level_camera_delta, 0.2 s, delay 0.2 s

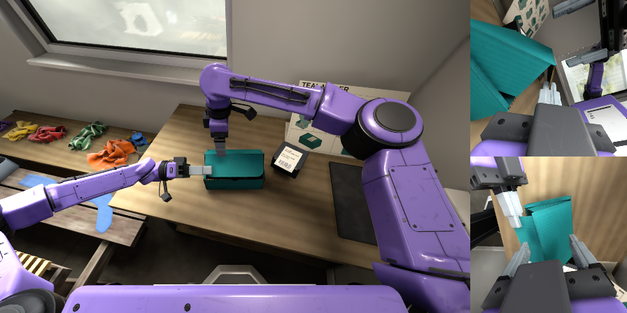R -44 418 384, -1 100 1, 0 -1 100, 80. L -89 482 316, 100 0 1, 1 -85 -53, 2. Base. Head 0 52. Camera 636, 0 79 62, 100 0 0

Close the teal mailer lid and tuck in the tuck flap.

R494531477500500500514 L500487494470501499498 B500500500
